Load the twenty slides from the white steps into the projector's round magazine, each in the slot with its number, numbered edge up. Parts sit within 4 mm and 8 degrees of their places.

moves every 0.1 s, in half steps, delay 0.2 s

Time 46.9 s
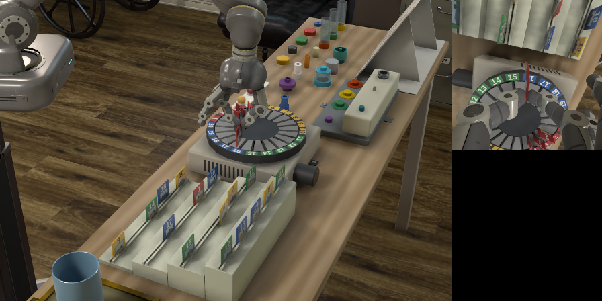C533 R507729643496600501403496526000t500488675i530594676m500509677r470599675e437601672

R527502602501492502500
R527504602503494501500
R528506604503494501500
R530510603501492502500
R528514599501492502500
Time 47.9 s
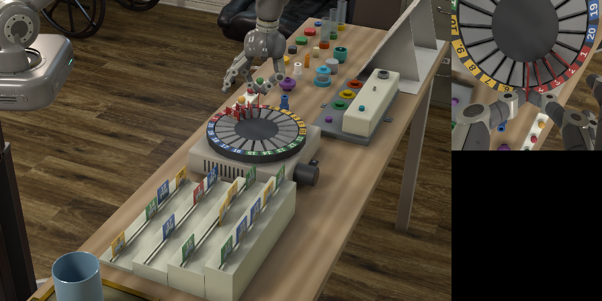C533 R521735695493600500401493513000t500488675i530594676m500509677r470599675e440617692

R499506498
hold
hold
hold
R500500500
R500502500497498499500
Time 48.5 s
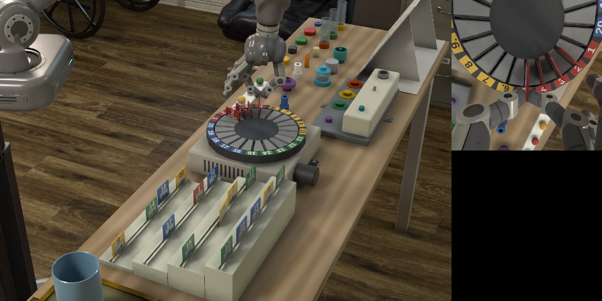C533 R521738696493600501401493513000t500488675i530594676m500509677r470599675e441620693

R500506500
R498510501
R500510500498500501500
R500510500
R500510500e504502494
R499510498
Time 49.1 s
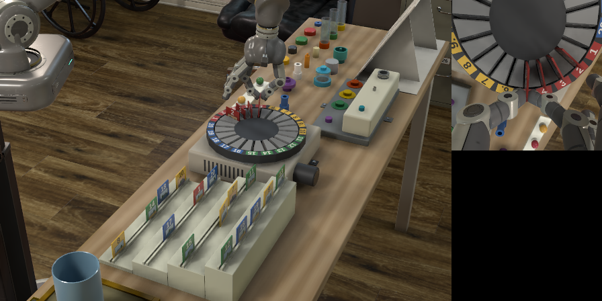C533 R521740696493600499401493513000t500488675i530594676m500509677r470599675e441622694

R501508497
R500510500
R498510501
R499510498
R499508498
